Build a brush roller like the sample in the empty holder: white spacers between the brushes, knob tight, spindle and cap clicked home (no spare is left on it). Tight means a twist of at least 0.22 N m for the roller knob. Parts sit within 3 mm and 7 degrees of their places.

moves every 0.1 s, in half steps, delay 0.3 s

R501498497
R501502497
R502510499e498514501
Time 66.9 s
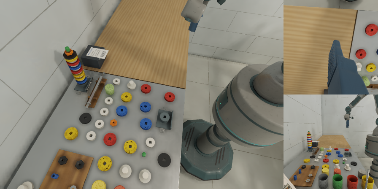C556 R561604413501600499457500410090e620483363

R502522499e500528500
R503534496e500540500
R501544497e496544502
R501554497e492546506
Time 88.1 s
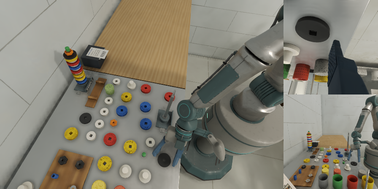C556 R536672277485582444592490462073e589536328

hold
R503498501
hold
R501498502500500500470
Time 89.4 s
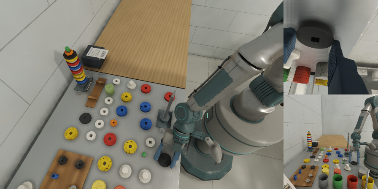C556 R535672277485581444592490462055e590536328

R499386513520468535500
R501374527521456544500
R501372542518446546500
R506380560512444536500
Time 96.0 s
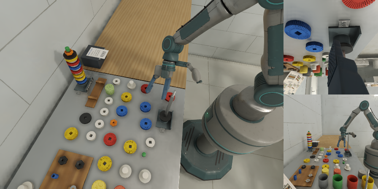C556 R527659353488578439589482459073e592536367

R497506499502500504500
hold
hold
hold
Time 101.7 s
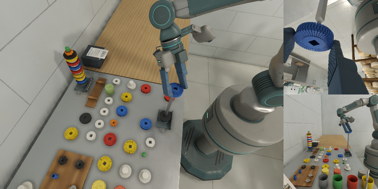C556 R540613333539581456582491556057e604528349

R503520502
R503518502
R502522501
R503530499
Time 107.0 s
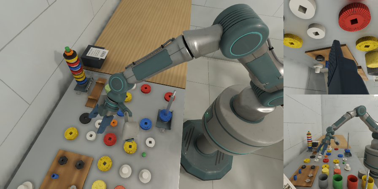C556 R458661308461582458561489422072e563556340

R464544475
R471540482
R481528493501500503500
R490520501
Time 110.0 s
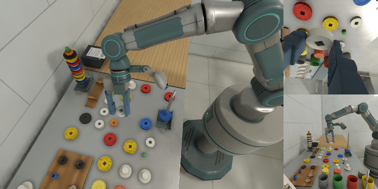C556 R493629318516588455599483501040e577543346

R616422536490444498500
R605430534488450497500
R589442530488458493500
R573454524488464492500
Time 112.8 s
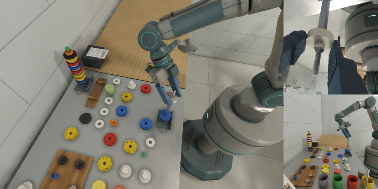C556 R539626333548581466569489571040e594532348

R503584500
R503578500
R503566500
R502552501
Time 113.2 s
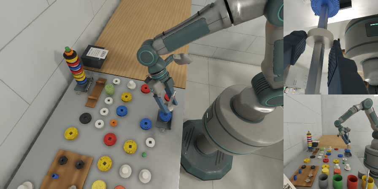C556 R539646333549580465569489572040e584538349

R502536501
R503524500
R503510500
hold
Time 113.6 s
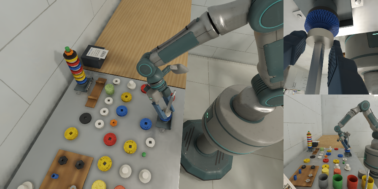C556 R539658333548580465569489571040e578542349

hold
R502498501500500500532
hold
hold
hold
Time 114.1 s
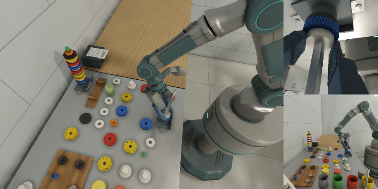C556 R539660333548581466569489571040e578543349

hold
hold
R502496501
R497490510
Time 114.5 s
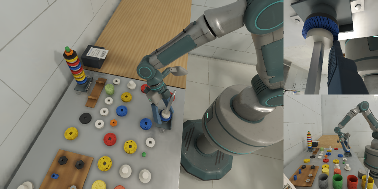C556 R539660333548581466569489571072e578543349

R491480521
R476468535
R464460543500504500500
R456472544501520496500
R454492538501538493500
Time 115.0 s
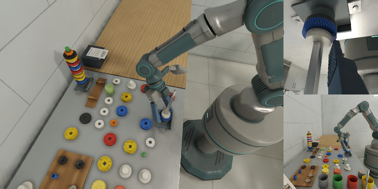C556 R537658336548581466569489571072e578543351

R449518537501558491500
R441532542504570493500
R423530557507576503500
R410518571509576512500
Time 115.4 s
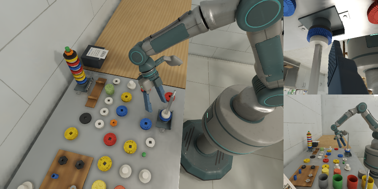C556 R528653343545580459578487561072e575545356

R413500574507574513500
R423488570502570510500
R437486557499558508500
R453494543498546507500
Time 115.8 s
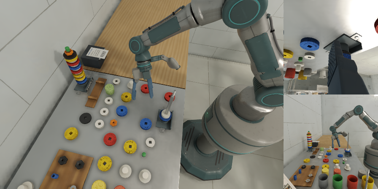C556 R512660355519582446598485512072e573549366

R470506523497530503500
R484512509496516502500
R494510501
R500502500501502502500
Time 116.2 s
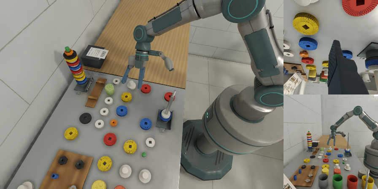C556 R498658367490582444595490469072e576549373

hold
hold
R497506486
R490514473
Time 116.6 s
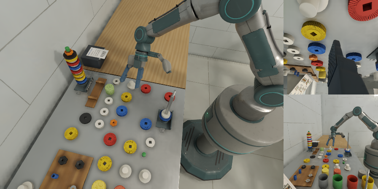C556 R496661369485581444592490462072e575550374

R483528459
R480540454
R482544457
R484540470
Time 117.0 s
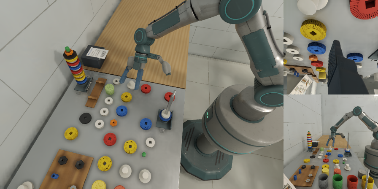C556 R495663365485581444592490462072e573552372

R489532483
R492522493
hold
R500500500
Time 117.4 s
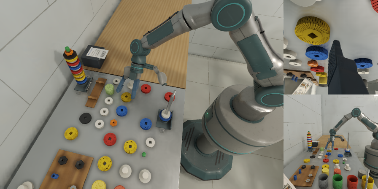C556 R490672357486582444592490462072e567557370

hold
hold
R502498499500500500470
hold
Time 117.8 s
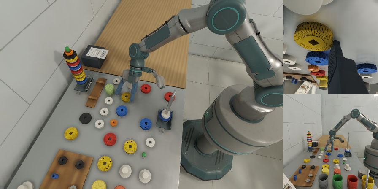C556 R489675357485581444592490462072e566558370

hold
hold
hold
hold
R503490501
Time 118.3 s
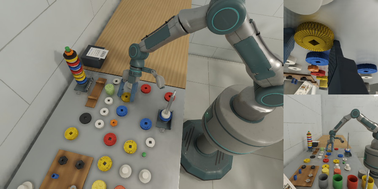C556 R489675357486582444592490462056e566558370

R503478501
R504458498500498500500
R506436494498496501500
R514414484499490503500
R527396470499480503500
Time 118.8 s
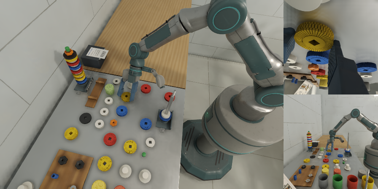C556 R489673357485582444592490462056e567557370

R542386458499470503500
R554386452498464501500
R563390451498462501500
R572392452498460501500
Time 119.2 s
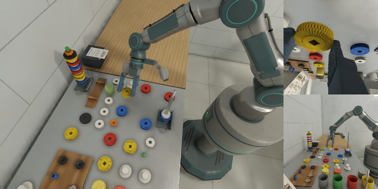C556 R493653352490581442596492472056e577546365

R579394456498460500500
R582396459500460500500
R587398465500460500500
R591402469500462498500
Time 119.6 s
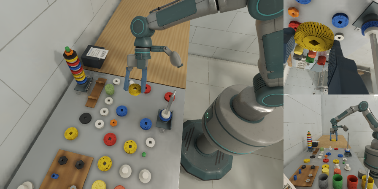C556 R507630342505581441600493499056e589536358

R589412476500466496500
R581426480501468496500
R571444485501472496500
R561462490501478496500
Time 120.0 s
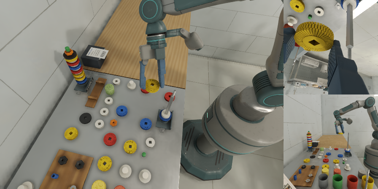C556 R524610335520581445596493526056e602528352

R546482494501484498500
R529502498501490498500
R515510499
hold
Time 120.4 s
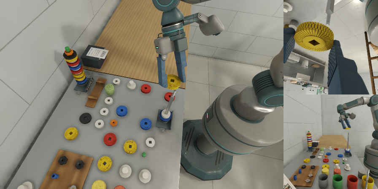C556 R537600332531581451590491542056e609526350

hold
hold
R502512501
R502526501
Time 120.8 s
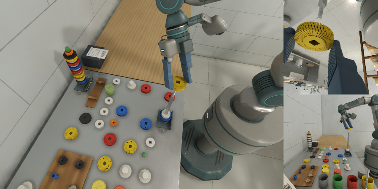C556 R541601332534581452588490546056e610525349

R502538501
R504542501
R504542500
R502540501
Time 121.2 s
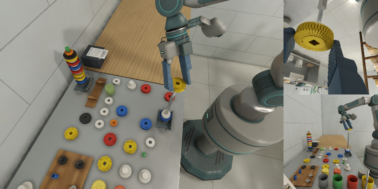C556 R541605332534581452588490546056e609526349

R502538501
R502532501
R503524499
R504520500
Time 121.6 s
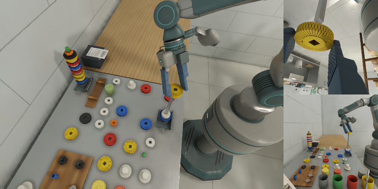C556 R541613332534581452588490546056e607526350

R502520501
R502524501
R502536501
R502550501
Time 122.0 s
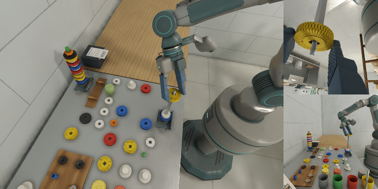C556 R541620332534581452588490546056e604527350

R502568501
R504584500
R504590501
R502586501
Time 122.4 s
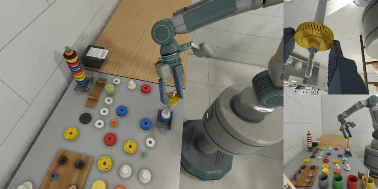C556 R541629332534581452588490546056e599530351

R502574501
R502558501
R504540500
R503524499
